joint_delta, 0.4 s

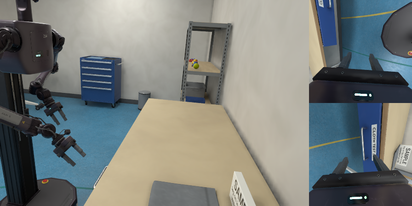R joints -4 42 -56 92 28 -30 -42, 434 -217 790, 74 0 -68, 68 0 74, 78. L joints -37 35 -67 116 62 -27 -76, 157 101 844, 57 -5 -82, -82 0 -57, 55. Torso joints 866. Base. Camera 928 -1123 1417, -12 95 -29, 99 14 6

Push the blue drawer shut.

R407611496668571454480510 L500500500501500499500500 B500500500
